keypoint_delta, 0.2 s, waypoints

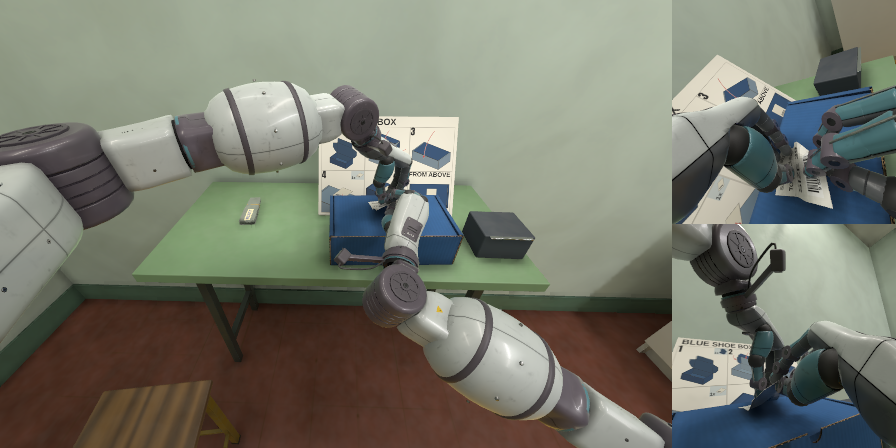R 137 331 511, 0 39 92, 53 -78 32, 0, tips 24 57 151, 38 62 153, 6 63 153. L 136 347 584, 0 100 4, -81 2 -58, 15, tips 21 -41 153, 30 -75 154, 6 -76 155. Base. Head 2 37. Camera 1252, 0 60 80, 100 0 0

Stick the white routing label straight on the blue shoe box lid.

R500500500501500500501500500t507519492i491482490m500496498 L500511499497501498504501503t500500500i500499500m500500500 B500500500
